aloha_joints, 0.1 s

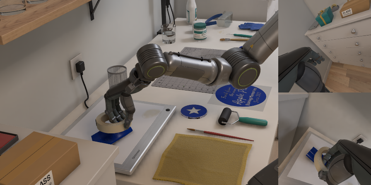R joints 38 14 77 -16 -94 55, 766 -384 111, 0 0 -100, 58 -82 0, 13, tips 18 38 148, 24 73 149, 5 65 149, -15 71 144, -33 68 130. L joints 39 16 102 13 -102 13, 729 266 236, 0 0 -100, -100 0 0, 114, tips 18 13 147, 25 -124 148, 5 -124 149, -15 -125 145, -33 -123 122. Torso joints 772. Camera 1075 657 751, -30 -84 -45, -93 37 -7
[0.681, 0.287, 1.773, 0.228, -1.778, 0.232, 1.00, 0.018, 0.013, 0.147, 0.025, -0.124, 0.148, 0.005, -0.124, 0.149, -0.015, -0.125, 0.145, -0.033, -0.123, 0.122, 0.668, 0.252, 1.347, -0.282, -1.648, 0.961, 0.11, 0.018, 0.038, 0.148, 0.024, 0.073, 0.149, 0.005, 0.065, 0.149, -0.015, 0.071, 0.144, -0.033, 0.068, 0.130, 0.772]

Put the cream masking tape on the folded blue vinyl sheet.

[0.681, 0.287, 1.773, 0.229, -1.778, 0.232, 1.00, 0.018, 0.013, 0.147, 0.025, -0.124, 0.148, 0.005, -0.124, 0.149, -0.015, -0.125, 0.145, -0.033, -0.123, 0.122, 0.669, 0.273, 1.244, -0.262, -1.547, 0.984, 0.00, 0.017, 0.055, 0.142, 0.025, 0.064, 0.147, 0.006, 0.057, 0.146, -0.015, 0.070, 0.143, -0.033, 0.068, 0.130, 0.772]
